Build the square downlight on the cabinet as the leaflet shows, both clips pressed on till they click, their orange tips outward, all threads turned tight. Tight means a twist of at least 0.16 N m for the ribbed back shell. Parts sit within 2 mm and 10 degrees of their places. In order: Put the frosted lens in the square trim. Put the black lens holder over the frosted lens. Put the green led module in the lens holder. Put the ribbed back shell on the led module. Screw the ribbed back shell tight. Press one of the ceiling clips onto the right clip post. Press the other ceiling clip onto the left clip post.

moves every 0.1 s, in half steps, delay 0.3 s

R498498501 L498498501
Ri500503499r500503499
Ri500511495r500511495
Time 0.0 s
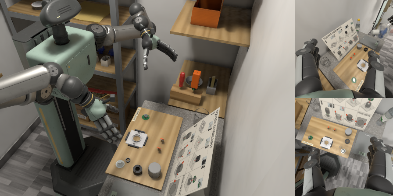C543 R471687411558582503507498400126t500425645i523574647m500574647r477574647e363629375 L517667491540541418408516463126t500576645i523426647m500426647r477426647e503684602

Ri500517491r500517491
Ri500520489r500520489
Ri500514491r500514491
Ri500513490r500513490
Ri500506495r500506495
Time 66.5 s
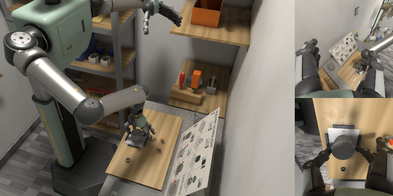C543 R491756454500600500598500481064t500457645i523588640m500539646r477587641e450657400 L517622491540541418408516463126t500576645i523426647m500426647r477426647e503638603

R497496499500474500500i500504497r500505496
R497496499500448500500r500504498e510482503
R498496501500424500500
R498496501500404500500
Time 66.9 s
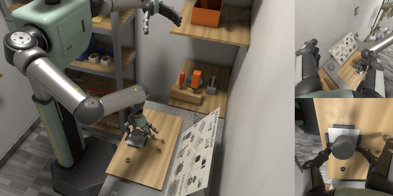C543 R491756454500600500599500485066t500457645i523602630m500540646r477599631e450657400 L517622491540541418408516463126t500576645i523426647m500426647r477426647e503638603

R498496501500396500500e514470504
R497498499502396499500
R497498499502394499500
R496498501500394500500e516470509
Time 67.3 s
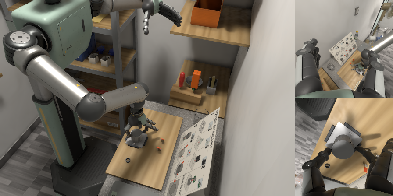C543 R491755454500600499590500544065t500457645i523603629m500540646r477603629e453653400 L517622491540541418408516463126t500576645i523426647m500426647r477426647e503638603

R496498501500396500500
R496498501500396500500
R496498501502396499500e515468512
R497498499502394499500
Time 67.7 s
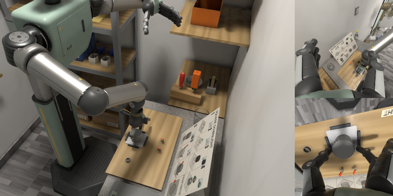C543 R491755455500600500531500595065t500457645i523603629m500540646r477602629e456646401 L517622491540541418408516463126t500576645i523426647m500426647r477426647e503638603

R497498497500396500500
R496498499500396500500
R496498501502396499500e507482508
R496500499502394499500e504490505
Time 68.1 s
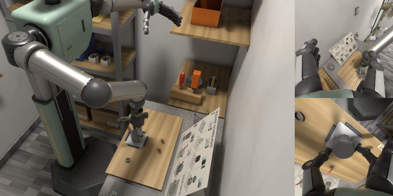C543 R491755455500600500454500589065t500457645i523603629m500540646r477602629e459640404 L517622491540541418408516463126t500576645i523426647m500426647r477426647e503638603

R495500498499396498500e501500502
R497498499501394497500e500504500
R497498499502394499500e500502500
R497498497500394500500e500500500
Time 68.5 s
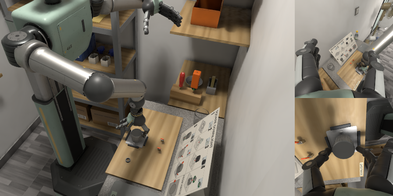C543 R491755455499600500405499530065t500457645i523603629m500540646r477602629e461636406 L517622491540541418408516463126t500576645i523426647m500426647r477426647e503638603

R497498499500396500500e501500502
R497498499502396499500e500502500
R497498499502394499500e500502500
R497500497499396498500e500496500
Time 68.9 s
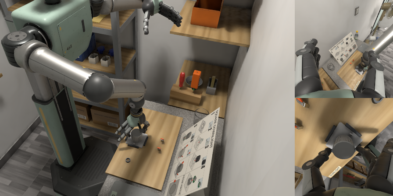C543 R491755455499600500412499453065t500457645i523603629m500540646r477602629e460635406 L517622491540541418408516463126t500576645i523426647m500426647r477426647e503638603

R497498499501396497500e500502500
R497498499502396499500e500500500
R497500499500398500500e501502502
R499498498499402498500
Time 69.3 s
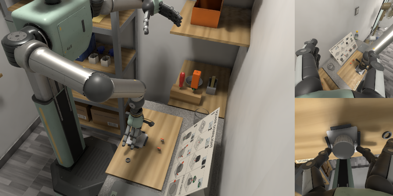C543 R491755454500600500472500404065t500457645i523603629m500540646r477602629e461635406 L517622491540541418408516463126t500576645i523426647m500426647r477426647e503638603

R499498498502418499500
R499498498500438500500
R497500499500460500500
R496498499500480500500
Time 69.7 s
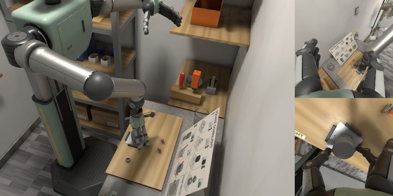C543 R491755454500600500544500410065t500457645i523603629m500540646r477602629e461634406 L517622491540541418408516463126t500576645i523426647m500426647r477426647e503639603

hold
hold
hold
Rt500503500m500496500
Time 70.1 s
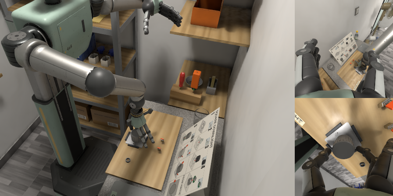C543 R491755454499600500566500424065t500457645i523603629m500540646r477602629e462631408 L517622491540541418408516463126t500576645i523426647m500426647r477426647e503638603

Rt500505500m500495500
hold
Rt500505500m500495500
Rt500505500m500495500
Rt500505500
Rt500502500
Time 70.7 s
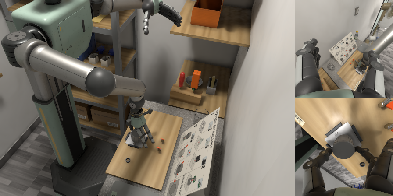C543 R491755454499600500566500425058t500461645i523603629m500536646r477602629e462631408 L517622491540541418408516463126t500576645i523426647m500426647r477426647e503638603

Rt500506499i500498502m500490498r500496503
Rt500510498i500494505m500484497r500494505
Rt500511498i500492506m500483497r500494505
R497500499500512500500t500512498i500493506m500482497r500494505
R498500501500538500500i500494505r500494505
R498500501500566500500i500493505r500493505
R498502501500590500500m500483496r500493504
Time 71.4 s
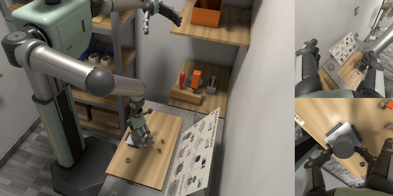C543 R491755454499600499566500425053t500463645i523599632m500534646r477599632e462631408 L517622491540541418408516463126t500576645i523426647m500426647r477426647e503638603

R497502499500602500500r500493504
R497502499500606500500i500496502r500493504
R500502500500608500500i500495503r500493504
R500502500498608501500i500495503r500493504
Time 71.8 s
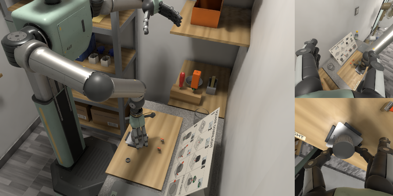C543 R491755454499600500525500403052t500463645i523590639m500533646r477590639e460636405 L517622491540541418408516464126t500576645i523426647m500426647r477426647e503638603

R500502500498608501500i500495503
R499502498499608498500
R499502498499608498500
R499500498498608501500
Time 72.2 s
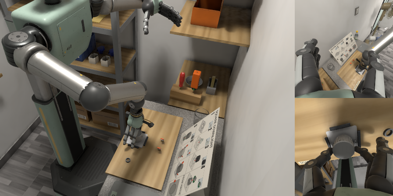C543 R491755455499600500448500415052t500463645i523585642m500533646r477582643e457643402 L517622491540541418408516464126t500576645i523426647m500426647r477426647e503639603

R499500498498610501500
R499502498500610500500
R499502498500608500500e490526501
R499500498500608500500e499508504
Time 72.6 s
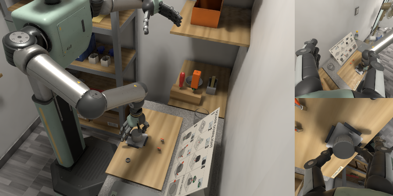C543 R491755455500600500402500478052t500464645i523582644m500534646r477580645e454650400 L517622491540541418408516463126t500576645i523426647m500426647r477426647e503639603

R499502498500606500500e501502504
R501502497500608500500e501504504
R499500498500608500500e501504504
R499500498500606500500e501504504
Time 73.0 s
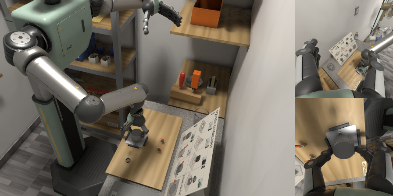C543 R491755455500600500418500557052t500464645i523582644m500534646r477580645e452655400 L517622491540541418408516464126t500576645i523426647m500426647r477426647e503638603

R499500498501598502500e503496503
R499500498500582500500
R499500498500564500500
R499500498500552500500e503498501
